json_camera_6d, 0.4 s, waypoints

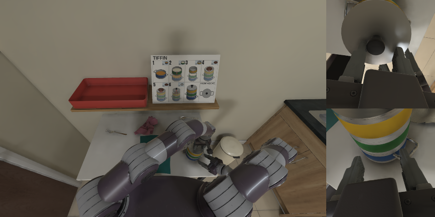R 278 354 847, -54 -9 84, 76 -47 44, 60. L 238 260 816, 0 67 74, 100 0 0, 44. Base. Head 0 48. Camera 944, 0 -67 -74
{"right": {"position": [0.278, 0.354, 0.847], "rotation": [-0.359, -0.877, -0.320, 0.764, -0.473, 0.439], "gripper": 0.060}, "left": {"position": [0.238, 0.260, 0.816], "rotation": [-0.003, -0.739, 0.674, 1.000, -0.003, 0.000], "gripper": 0.044}, "base": [0.000, 0.000, 0.000], "head": [-0.001, 0.838]}

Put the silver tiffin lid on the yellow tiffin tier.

{"right": {"position": [0.278, 0.354, 0.847], "rotation": [-0.359, -0.877, -0.320, 0.764, -0.473, 0.439], "gripper": 0.060}, "left": {"position": [0.232, 0.253, 0.826], "rotation": [-0.003, -0.743, 0.669, 1.000, -0.002, 0.002], "gripper": 0.039}, "base": [0.000, 0.000, 0.000], "head": [-0.002, 0.838]}
